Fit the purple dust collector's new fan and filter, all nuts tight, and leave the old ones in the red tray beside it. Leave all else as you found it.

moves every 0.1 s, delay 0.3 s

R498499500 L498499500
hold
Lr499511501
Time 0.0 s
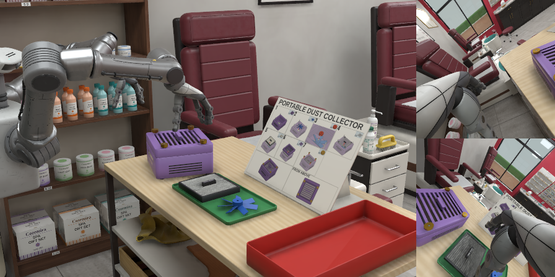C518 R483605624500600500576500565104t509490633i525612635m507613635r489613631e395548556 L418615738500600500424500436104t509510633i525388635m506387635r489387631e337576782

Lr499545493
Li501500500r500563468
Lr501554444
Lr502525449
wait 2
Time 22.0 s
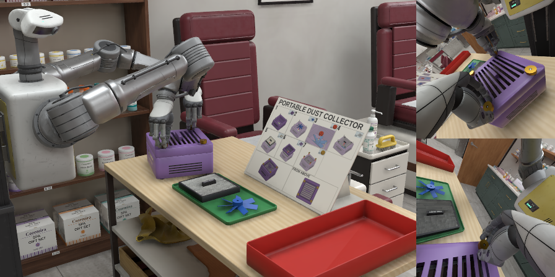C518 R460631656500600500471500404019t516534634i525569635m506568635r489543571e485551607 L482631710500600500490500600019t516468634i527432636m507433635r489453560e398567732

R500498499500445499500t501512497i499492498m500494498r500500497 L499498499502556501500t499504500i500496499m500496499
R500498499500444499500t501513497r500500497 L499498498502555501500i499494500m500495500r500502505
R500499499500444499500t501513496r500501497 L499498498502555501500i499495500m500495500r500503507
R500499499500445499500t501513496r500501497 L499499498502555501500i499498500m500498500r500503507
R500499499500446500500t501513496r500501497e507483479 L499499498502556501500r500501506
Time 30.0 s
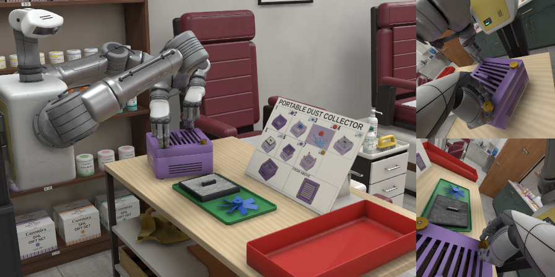C518 R460631656499600500511500401017t516534634i526567635m506568635r489543569e481547610 L482631710501600499530500595021t516468634i526430635m506431635r489453560e407568726

R500499499500443499500t501513496r500501497 L499498497502557501500i500498500r500501502e526487467
R500499499500443500500t501513496i499494498r500501497 L500499497502557501500m501500500r500502505
R500499499500444500500t501513496r500501497 L500499498502557501500m501500501r500501506
R500499499501444500500t501514496e515486468 L500499499502557500500t500498500i500502500r500502509
R500499499501444500500t501514496m500495498r500501498 L499499500502557500500t501495500i500505500m500503501r500502507
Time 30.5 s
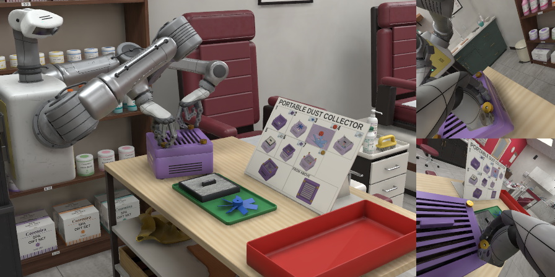C518 R460631656500600499592500460017t516534634i526566635m506568635r489544564e477537609 L482631710501600499598499522029t515472634i526427635m506427634r489454561e425567708

R500499499500445500500t501514496 L499499500501555500500i500505500m500505500
R500499500500452500500t501514496r500502499 L500499499501548500500t500499500i500505500m500505500e487473502
R500499500501465500500t501510497i499497499m500497498r500501500 L499499499501536500500t500501500i500505500m500506500
R500498499501488501500t500503499i500499500m500499500r500499500 L498499499501513500500t500497499i499501499m500501499
R501498500501512501500t500499500i500501500m500501500e496499508 L499499500500489500500t501491498i499502499m500502499r500500498
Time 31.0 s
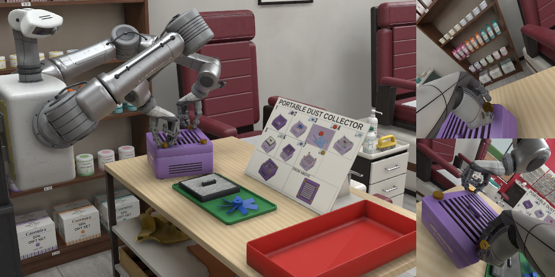C518 R460631656500600499581500558017t516533634i526566635m506567635r489545561e485531591 L482631710500600499570499428022t515469634i526431636m507430635r489457571e422551705

R501498501500536501500 L499499500500466500500t501485496i499505498m500504497r500500497
R500498500500551500500i500501500m500501500 L499499500500451499500t501485496r500500497
R498499500500557500500t500501500i500501500m500502500e477506545 L499500500500444499500t501486496i499505498m499506497r500500497
R498499501500557499500t500499499i500503500m500504500 L498499500500443500500t501487497r500500497
R498499500499558499500t500498499i500504500m500504500 L498500500500443500500t500488497m499507498r500500497
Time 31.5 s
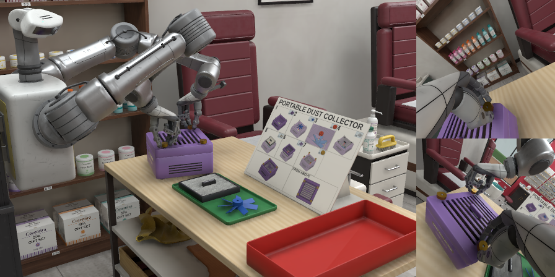C518 R460630656499600500588501548021t515530634i526567635m506568635r489545561e486531588 L482631709500600500577500436018t516467634i526434635m507432635r489457569e422549705

R499500499499558500500 L499500499500443499500t500487497r500499497
R499500499499558500500t500499500i500503500r500500503 L499500499500443499500t500487497r500499497
R499500498499558500500i500502500m500501500r500499506e499522516 L498500499499443499500t500488497i499506499r500499497
R499501498499557500500i500502500r500499506 L499500499499443499500t500488496r500499497
R499501499500557500500i500498500m501499500r500499508 L499500499499443499500t500488496e465501535
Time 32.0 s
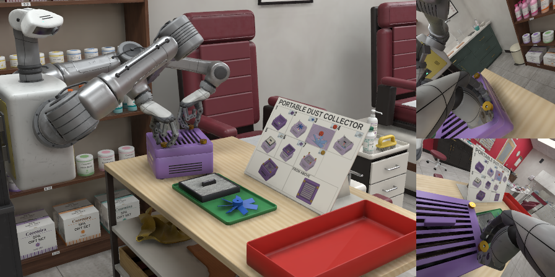C518 R460630657500600501585500448028t515528633i526571635m506573635r489545561e478536607 L482631710500600501594499535018t516466634i525433635m506432635r489456565e426566707

R500501499500557501500t501504500i500496500m501496500 L499500499499443499500t500489496r500499498
R501501498500556501500t501508500 L499500499499444499500t499489497i499507498r500499499
R501500498500549501500t500503500i500496500m500496500e518515486 L500500499499451499500t499489497r500499499
R500500499500537501500t500502500i499500500m500495500 L500499499499463499500t499492498i499504499m500505498
R500500499500514501500t500497500 L500499499499486498500t500497500i500501500m500501500
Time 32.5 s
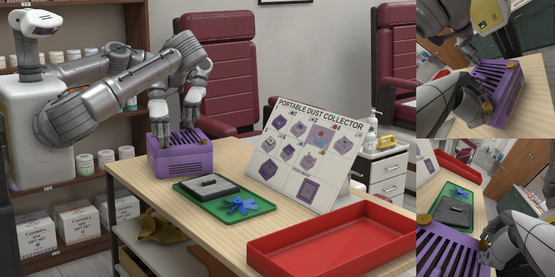C518 R460631657501600500498500400025t515530634i526570635m507571635r489543571e481547611 L482631710500600501518499598017t516466634i525433635m506432635r489454561e410568724

R500500499500490501500t500504499i499498499m500499499 L500499500499511498500t500500499i500499500m500499500r500501501
R500500499500466501500t501510498i500495499m499498498r500500497 L500499500500534499500t500500499i500499500
R500499499500451500500t501513497i499493499m499496498 L500499499500549500500t500501500i500499500m500499500
R500499499500445499500t501512497i499493498m500494498r500500497e482483512 L500498498500556501500
R499499498500444499500t500511497i499492498r500500497 L500498497501558501500t499504500i499499499m500497499
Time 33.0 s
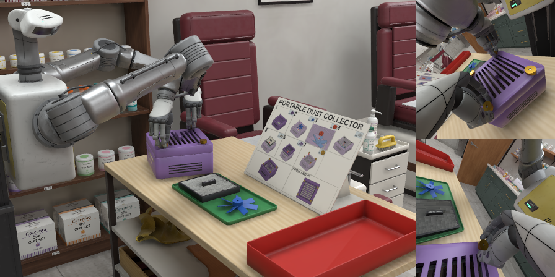C518 R460631656500600500472500404020t516532634i525569635m507568635r489543571e485551607 L482631710500600500491500600020t516467634i526431636m506430636r489454561e398565732

R500499498500444499500t500510497r500500497 L499498497502557500500t500503500i499498499m500496499
R500499499500444500500t500511497i499493498m500495498r500500497 L499498497502557501500
R500499499500444500500t500511497r500501497e499480488 L500498498502557501500t500501500i500497500m500499500r500501504
R500499499500444500500t500512496i499494498m500496498r500501497 L500499498502558501500t500501500r500501506
R500499500500444499500t500512496r500501497 L499499498502558501500r500501506e508472482
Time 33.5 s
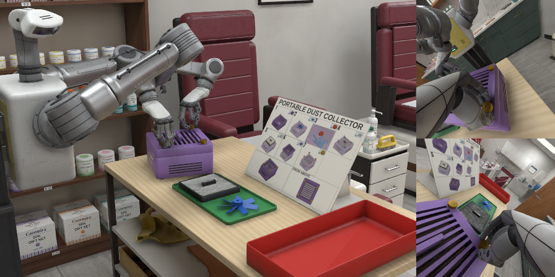C518 R460631656500600500568500426018t516534634i526568635m507567635r489543566e478542611 L482631710502600499580499560027t515471634i525429635m506427635r489455561e420570714

R500499500501444500500t500512496r500501497 L499499499502557501500t500499501i501501501r500501507
R500498500501444500500t500513496m500497499 L499499499501557500500t500497501i501504501m501504501
R500499500501445500500t500513496r500501499e523495456 L500499499501556500500t501496500i500504500m501507500
R500499500500453500500t500513496r500501499 L500499499501549500500t501495500i500506500m500504501
R500498500500463500500t500513496 L499498499501538500500t500499500i500506500m500505500
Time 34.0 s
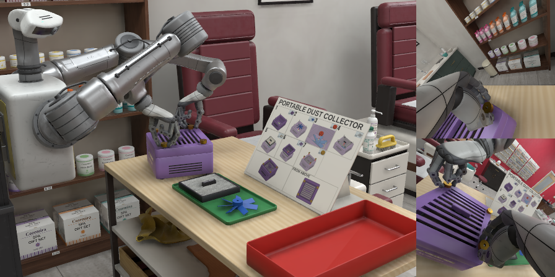C518 R460631656500600500598500522018t516533633i526567635m507567634r489545561e481533600 L482631710500600500592500461028t515471634i526427636m506426635r489457570e425557705

R500499500501479500500t500513496 L498499500500522500500t500496499i500502499m500501499
Rt500513497 Lt501490497i499503498m500503498r500499497
Rt500513497 L499499500t501485495i499505497m500504497r500500497
Rt500513497 Lt501485495r500500497
R500499500500503501500t500509498i499496499m500498500 L499498500500498500500t501486496i499506499m500505499r500500497
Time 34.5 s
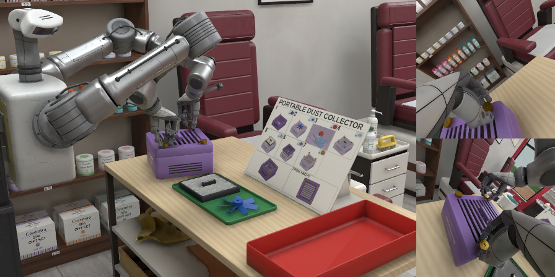C518 R460631656501600500563500578018t516533633i526567635m507567634r489546560e490532582 L482631709500600500548500412020t515469635i526433635m507433635r489457571e418545707

R500498501500510501500t500502499i500499500m500499500 L499498500500491500500t501486497r500500497
R500498501500520500500t500499500i500501500m500500499 L499498500500481500500t501487497r500500497
R500498501500537500500m500501500e484499533 L499499501500465500500t501486496m499505498r500499497
R500499500500551500500t500500499 L499499501500451500500t501486496i499506498r500499497
R499499500500557500500i500502500m500502500 L499499501500444499500t501486496r500499497
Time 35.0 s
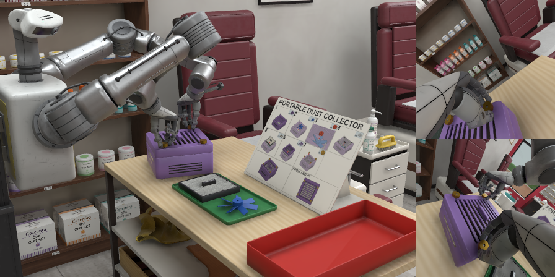C518 R460631656500600500570500572020t515532634i526568635m507567635r489546560e489532582 L482631709500600500555500417018t516467634i526433635m507433635r489456566e419546707

R499499501499558500500t500499500i500503500m500503500e479511542 L499500500500443499500t501486496r500499497
R498500500499558500500t500499500 L499499499500443500500t501487496
R498500499499559499500t500499500m500502500 L498499500500443500500t501487496r500499498
R499500499499559500500i500502500m500502500r500499502 L498500499500443500500t500487496r500499499
R499500499499558500500m500502500r500499506 L498499499500443499500t500488496e484517524
